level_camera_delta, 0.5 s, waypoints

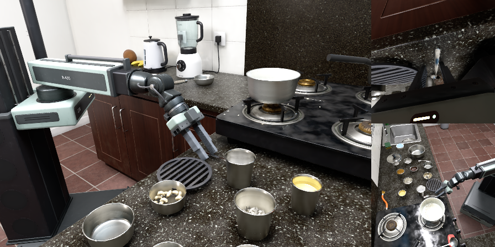R 48 410 685, 53 72 -44, 64 -1 77, 36. Camera 429, -2 41 91, 100 5 0

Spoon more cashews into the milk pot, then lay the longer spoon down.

R511498491500500500500
